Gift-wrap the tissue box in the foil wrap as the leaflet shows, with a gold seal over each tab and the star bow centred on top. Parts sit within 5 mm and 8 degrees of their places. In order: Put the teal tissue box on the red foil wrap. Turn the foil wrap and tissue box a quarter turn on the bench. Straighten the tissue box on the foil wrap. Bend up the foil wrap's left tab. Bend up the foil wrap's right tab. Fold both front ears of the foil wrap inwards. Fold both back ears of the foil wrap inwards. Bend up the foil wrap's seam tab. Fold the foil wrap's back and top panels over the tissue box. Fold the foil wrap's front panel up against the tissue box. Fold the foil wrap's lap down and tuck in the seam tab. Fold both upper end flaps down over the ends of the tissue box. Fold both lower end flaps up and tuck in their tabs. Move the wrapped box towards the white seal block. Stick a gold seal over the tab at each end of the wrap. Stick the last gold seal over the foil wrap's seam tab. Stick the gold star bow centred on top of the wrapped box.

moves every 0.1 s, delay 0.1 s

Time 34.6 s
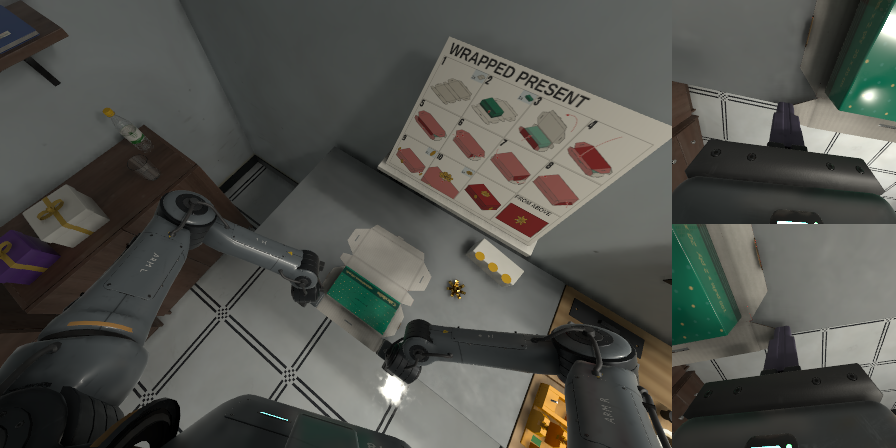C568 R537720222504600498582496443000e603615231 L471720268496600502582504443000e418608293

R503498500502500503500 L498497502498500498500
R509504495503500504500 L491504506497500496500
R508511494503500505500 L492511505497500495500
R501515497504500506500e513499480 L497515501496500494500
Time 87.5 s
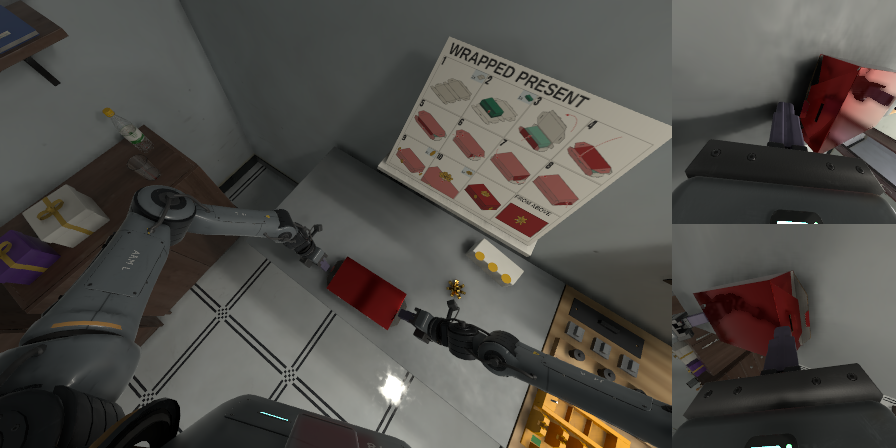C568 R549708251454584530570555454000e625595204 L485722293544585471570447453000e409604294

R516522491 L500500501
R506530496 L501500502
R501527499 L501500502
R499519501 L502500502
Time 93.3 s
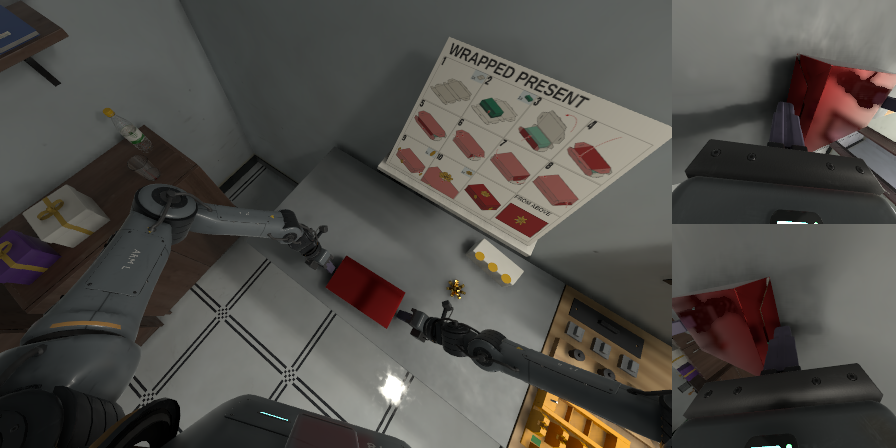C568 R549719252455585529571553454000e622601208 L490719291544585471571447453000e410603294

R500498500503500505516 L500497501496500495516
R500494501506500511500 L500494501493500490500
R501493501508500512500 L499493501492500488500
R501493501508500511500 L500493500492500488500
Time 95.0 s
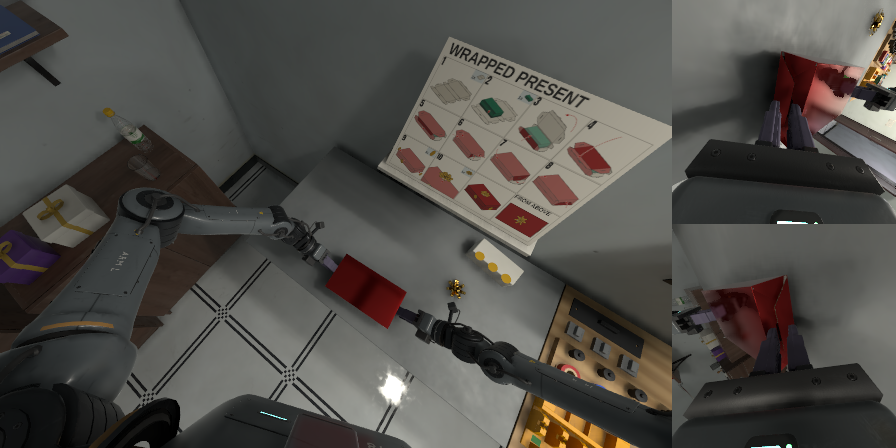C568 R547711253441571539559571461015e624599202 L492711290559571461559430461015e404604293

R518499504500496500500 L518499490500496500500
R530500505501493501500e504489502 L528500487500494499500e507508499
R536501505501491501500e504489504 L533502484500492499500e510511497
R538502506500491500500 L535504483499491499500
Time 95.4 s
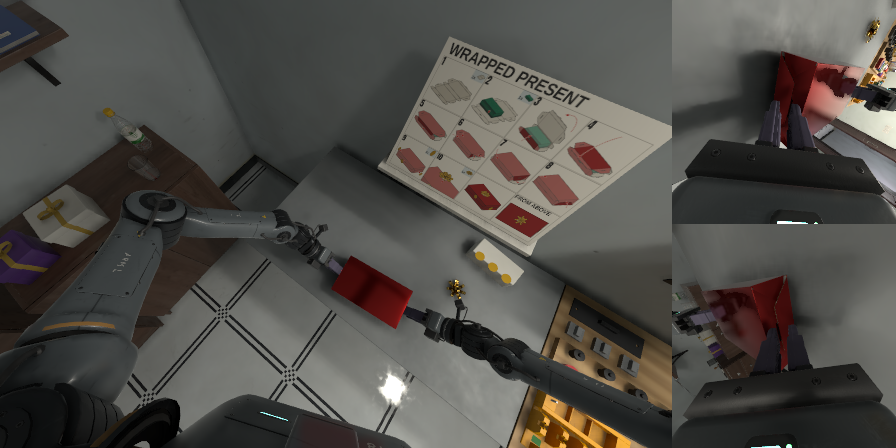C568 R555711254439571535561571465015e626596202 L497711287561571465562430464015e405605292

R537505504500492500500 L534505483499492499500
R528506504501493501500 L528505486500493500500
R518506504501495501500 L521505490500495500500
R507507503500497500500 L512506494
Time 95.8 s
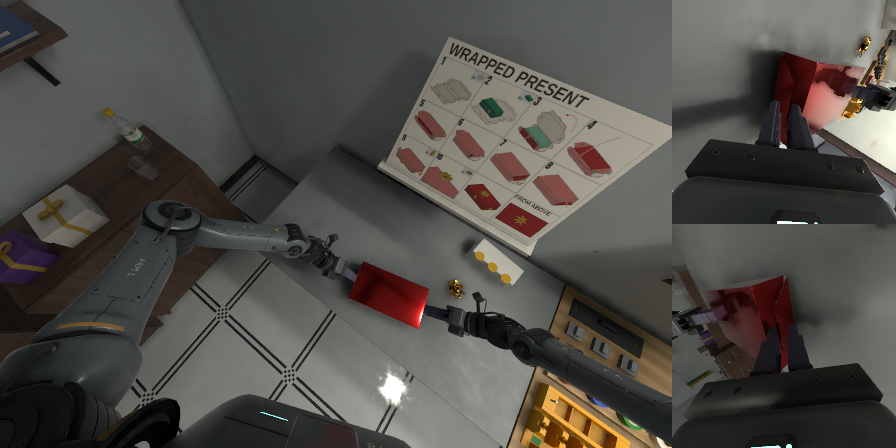C568 R571713255435571527565571472015e626594203 L510713281565571473566430472015e410611290

R501507502 L505507497
R503504500 L498503500
R507501498 L493500503
R507501497 L493500503
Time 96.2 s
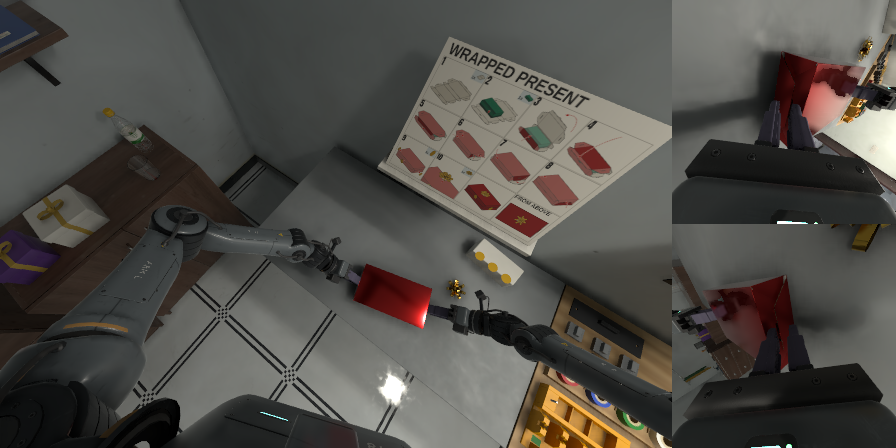C568 R575715256434571525566571474016e625595205 L512716280566571474566429474016e412614289

hold
hold
hold
R506485503502507501510 L497486507500494498510
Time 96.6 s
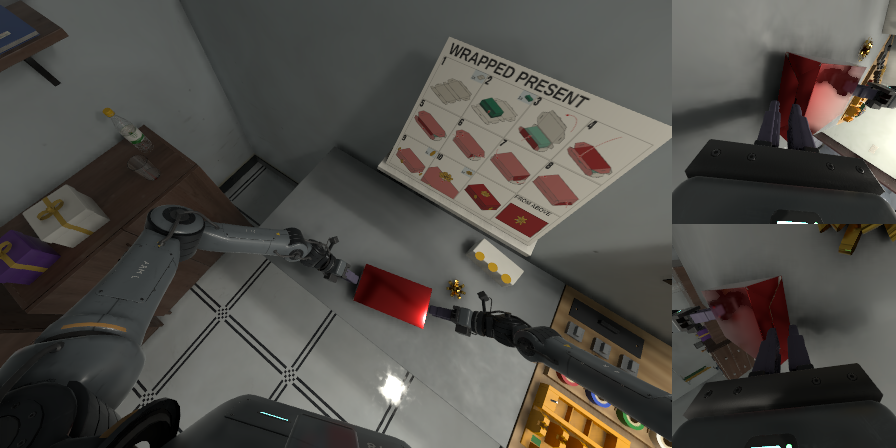C568 R576716255434571526566571474016e626595204 L510716281566571474566429474016e410613289

R511470508504515502500 L495471514501486497500
R509464517505522502500 L496464522502479495500
R502464530507528503500 L501463529503473493500e466495490
R489472544508533503500 L506472537503469492500
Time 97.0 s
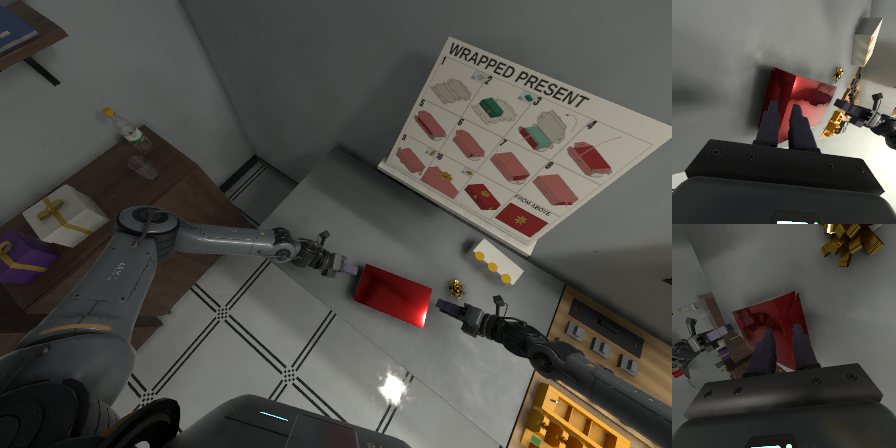C568 R580703261442567546556574463026e628589194 L509703289574567493566426488025e399611287

R478482553509535503500e495517512 L511483540504466491500
R473487557509536504500 L512488542504465491500
R473488556509536504500 L512488542504465491500
R473488555509536503500 L512488542504465491500
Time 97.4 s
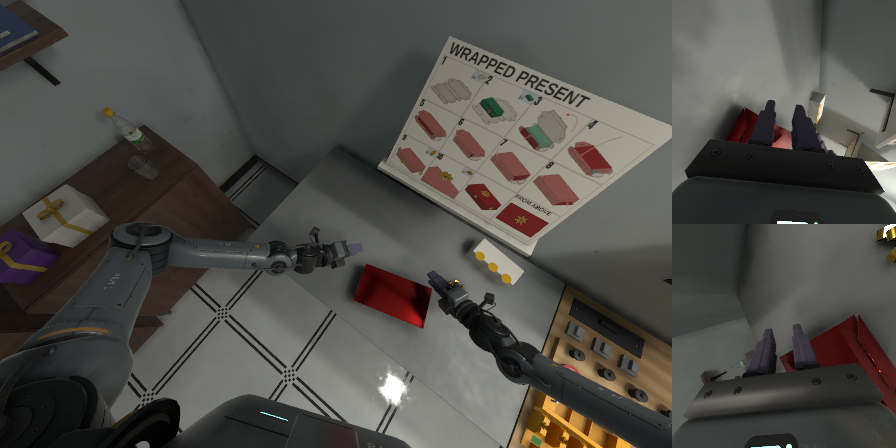C568 R571695284472557578528582450026e627594196 L513695306575557535555418516026e394616281

R474489553509536503500 L510489541504465492500e530528488
R474489552509537503500 L509489541504465492500e540527489
R474489550509536503500 L509489538504466492500e547526488
R478492538507528503500 L506492529503473493500
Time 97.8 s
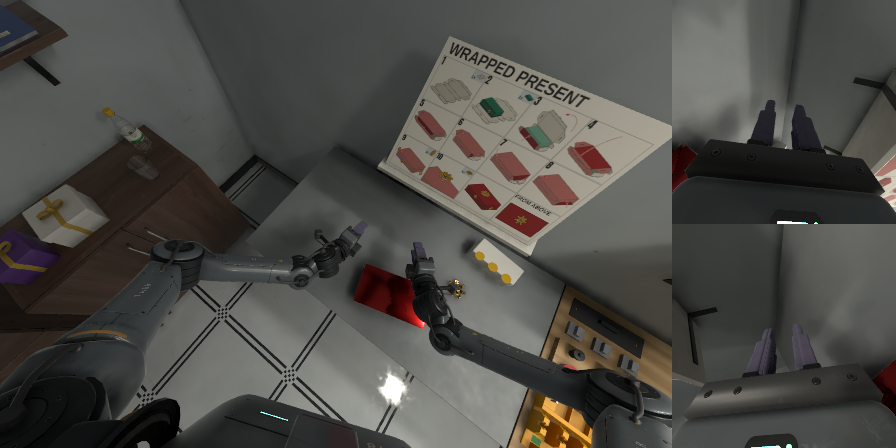C568 R560689307516545588496589455026e612617213 L518689324553545572530411534026e406628275

R484495525504519502500 L504495519502481495500
R492498512502510500500 L503498509501490498500
L503500502501497500500
R499500501
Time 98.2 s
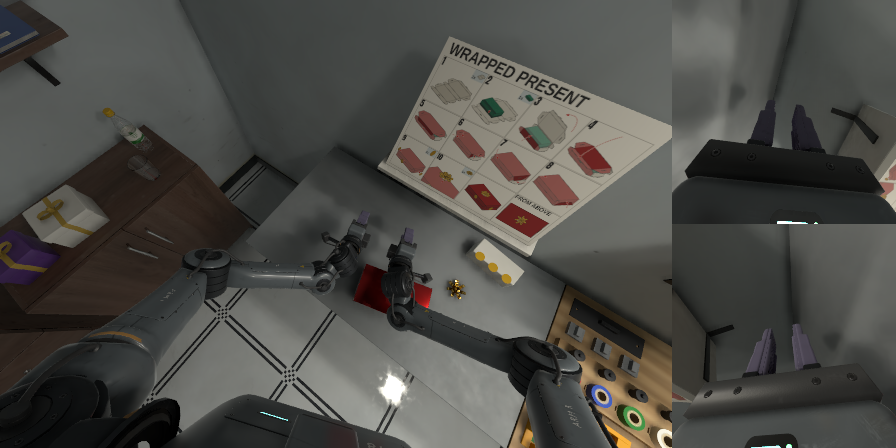C568 R555687316536541584484591463026e592630225 L519687332536541584516409538026e420634272

R499500501500500500500
hold
R500500500
B501498496
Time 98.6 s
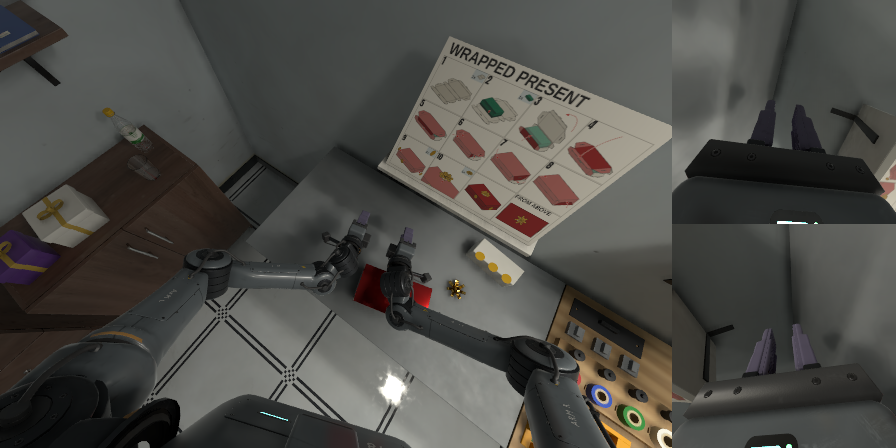C568 R554687316536541584484591463026e591631225 L519687332536541584516409537026e420634272

B503491485
B506482470
B508472455
B510464443
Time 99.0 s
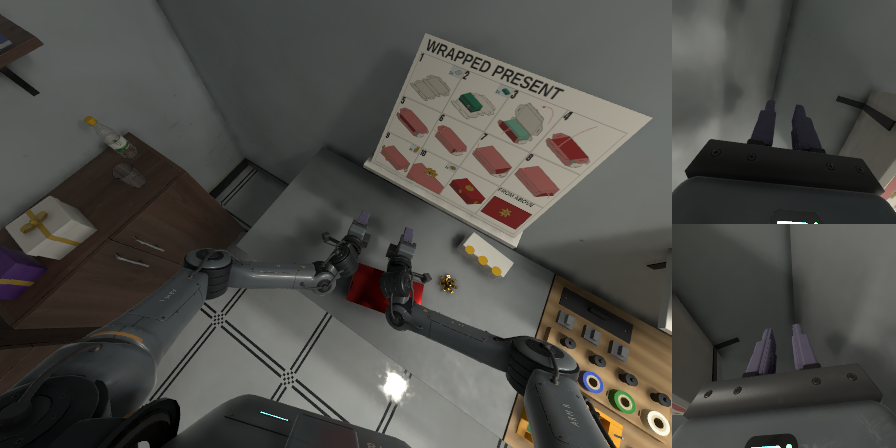C568 R554687316536541584484591463026e589631227 L519687332536541584517409537026e418634270

B511459435
B512457431
B512457431
B511460435
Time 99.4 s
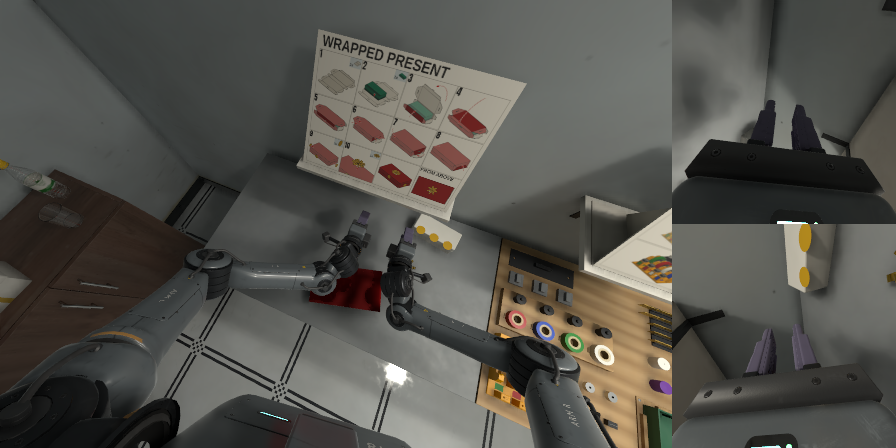C568 R555687316536541584484591463026e588631227 L519687332536541584516409537026e416634270

B509465443
B508472455
B506480468
B503490484
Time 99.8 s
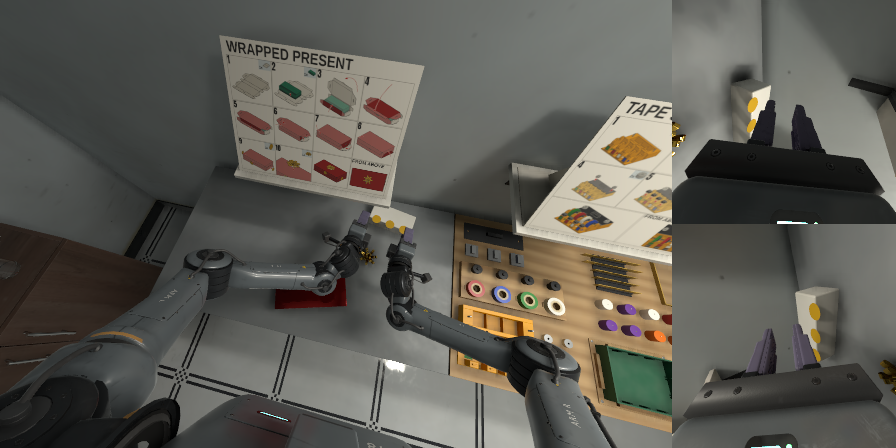C568 R555687316536541584484591462026e590631226 L519687331536541584516409537026e418634271

hold
hold
hold
hold
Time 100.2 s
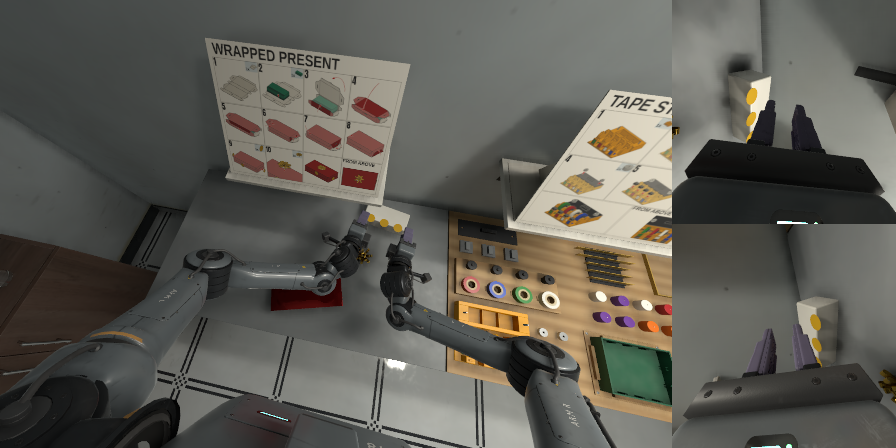C568 R554687316536541584484591463026e592631225 L519687332536541584517409537026e421634272

hold
hold
R500501500 L500501500
R500507501501500499500 L500507501501500499500
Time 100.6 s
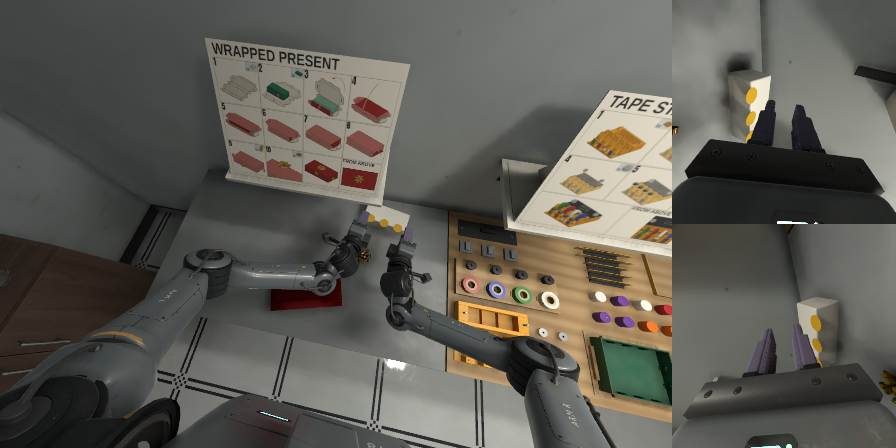C568 R554687316536541584484591463026e591631225 L519687332536541584516409537026e420634272

R500514502503500499500 L500514501503500499500
R499521502504499499500 L499521502504499499500
R500526504505499498500 L500526503505499498500
R501528505505500498500 L501528503505499497500
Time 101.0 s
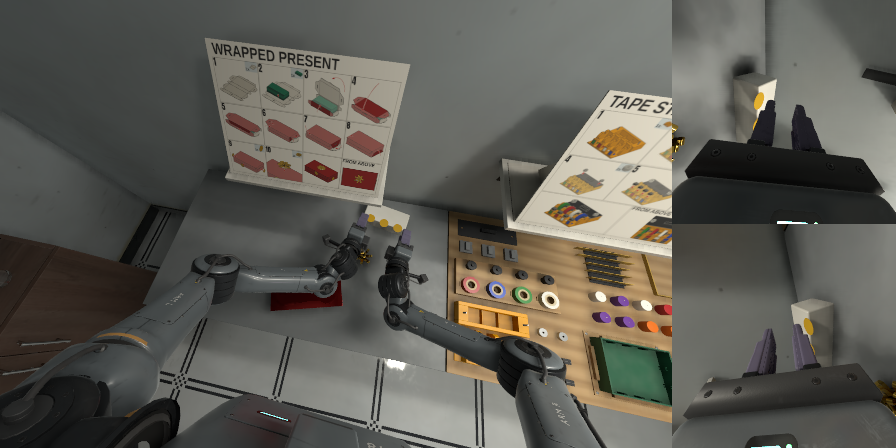C568 R555695317536536586486593467026e588633224 L519695333536536586515407533026e424636269

R501527506505500498500 L501527505505499498500
R504521511504499498500 L503522511504499498500
R507515517502499499500 L507515517503500499500
R507509518501500500500 L508509517
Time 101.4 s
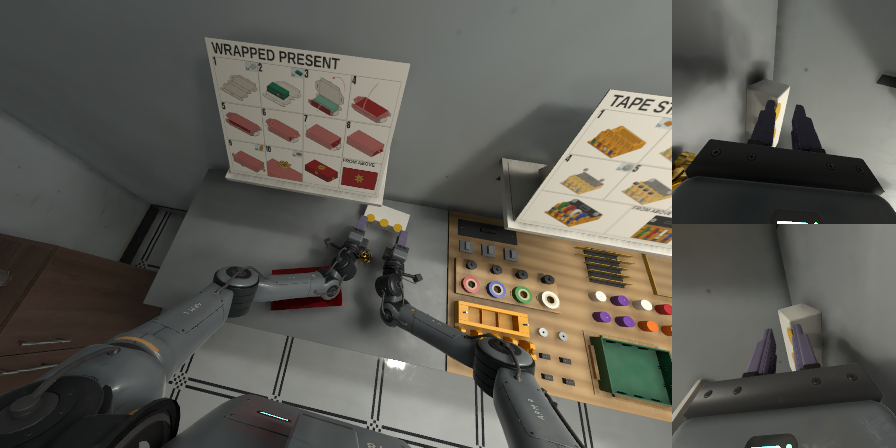C568 R556705321537529589489596473026e578639224 L520705336537529589511404526026e435640263

R505505513501500500500 L505504513501500500500
R502503506 L501502506
hold
hold
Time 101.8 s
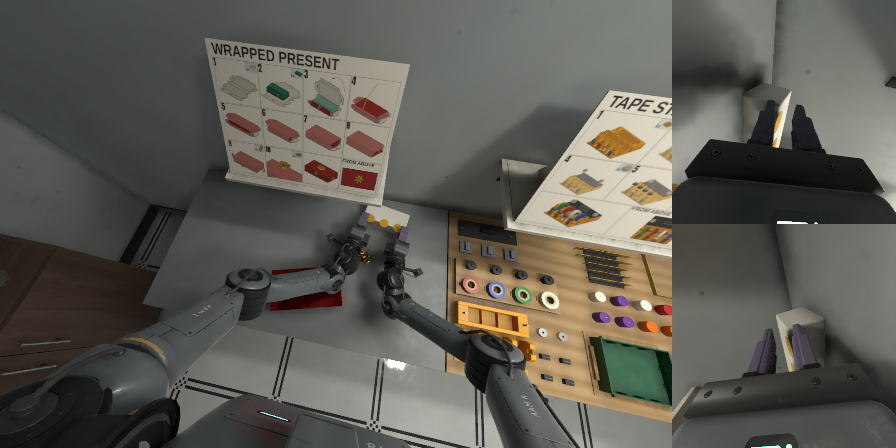C568 R558707326537528589489596475026e575639226 L522707341537527589511404525026e442640261

R500499500500500500474 L500500500499500500474
hold
hold
hold
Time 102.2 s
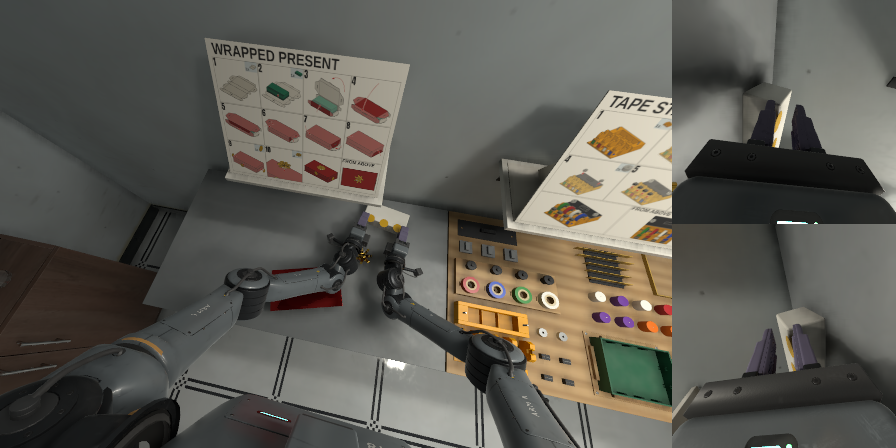C568 R558707326537528589489596475026e575639226 L522707341537528589511404526021e441640262

L500499501
R501499501
hold
hold
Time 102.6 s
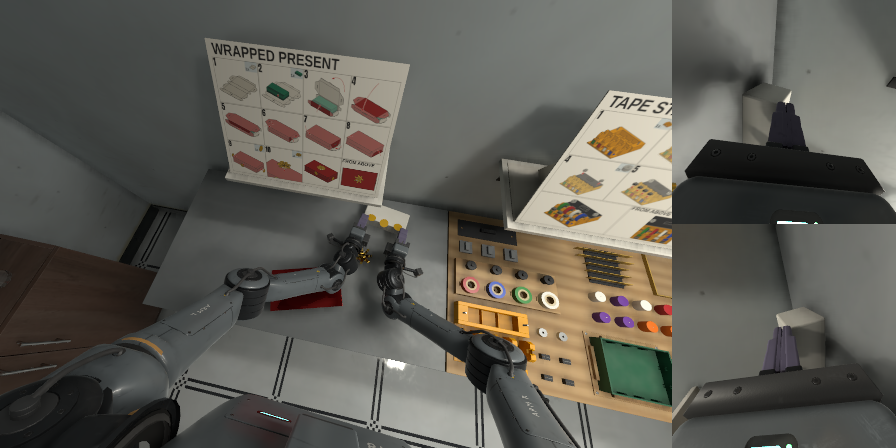C568 R558707326537528589489596475000e575639226 L522707341537528589511404526000e441640262

hold
hold
hold
R499500500 L500500499
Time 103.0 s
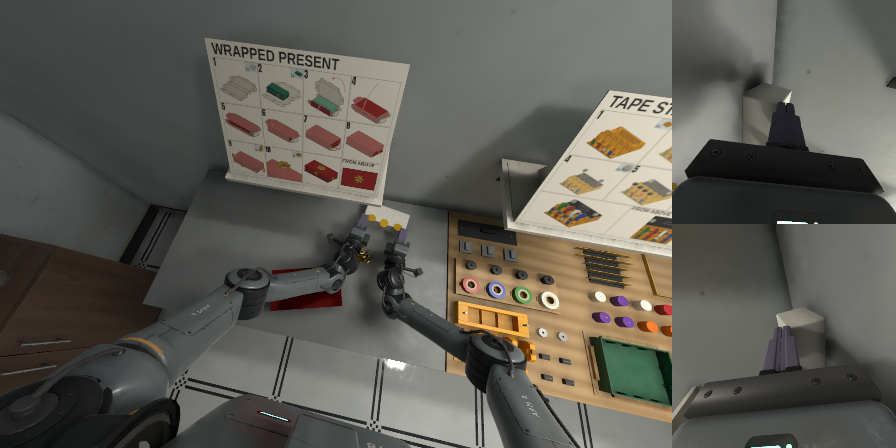C568 R558707326537528589489596475000e575639226 L522707341537528589511404526000e441640262

hold
hold
L500501500
hold
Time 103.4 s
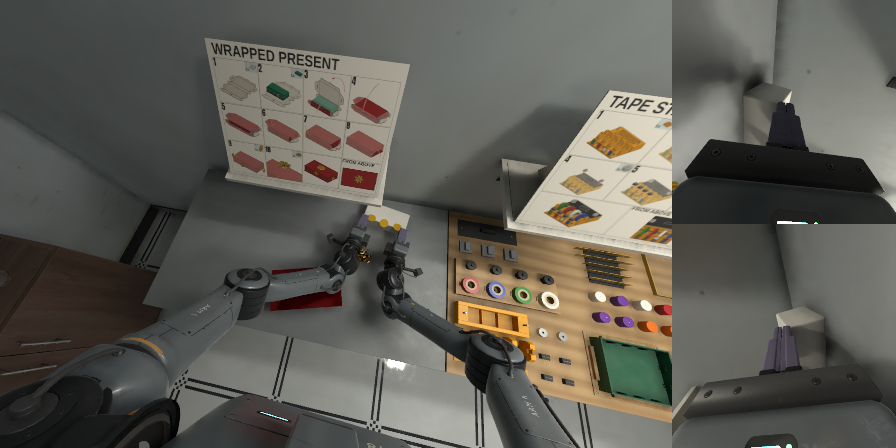C568 R558707326537528589489596475000e575639226 L522707341537528589511404526000e441640262

L500500500
R500497500499500500500e504496504 L500497500
R499494499498500500500e509494503 L499493498498500501500
R499490497497500501500 L497487493496500501500
